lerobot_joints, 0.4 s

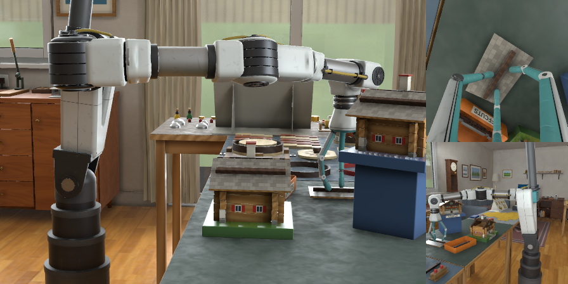R joints 99 -7 -104 38 -78 82 -44, 676 139 30, 0 0 -100, -4 -100 0, 52, tips 0 -16 199, 35 20 199, -35 20 199. Torso joints 253. Base. Camera 432 -1606 425, -5 99 -16, 100 6 1
{"j1.pos": 99.0, "j2.pos": -6.6, "j3.pos": -104.5, "j4.pos": 37.6, "j5.pos": -77.8, "j6.pos": 82.3, "j7.pos": -44.4, "grip.pos": 30, "thumb_x.pos": 0.0, "thumb_y.pos": -15.8, "thumb_z.pos": 199.1, "index_x.pos": 34.9, "index_y.pos": 20.2, "index_z.pos": 199.5, "middle_x.pos": -35.2, "middle_y.pos": 20.5, "middle_z.pos": 199.4, "t1.pos": 252.7, "forward.pos": 0.0, "left.pos": 0.0, "turn_left.pos": 0.0}

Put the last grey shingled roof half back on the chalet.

{"j1.pos": 98.6, "j2.pos": -6.8, "j3.pos": -104.6, "j4.pos": 37.2, "j5.pos": -77.9, "j6.pos": 82.0, "j7.pos": -44.6, "grip.pos": 27, "thumb_x.pos": 0.0, "thumb_y.pos": -11.3, "thumb_z.pos": 199.1, "index_x.pos": 28.8, "index_y.pos": 16.6, "index_z.pos": 199.5, "middle_x.pos": -29.1, "middle_y.pos": 16.8, "middle_z.pos": 199.4, "t1.pos": 252.7, "forward.pos": 0.0, "left.pos": 0.1, "turn_left.pos": 0.0}
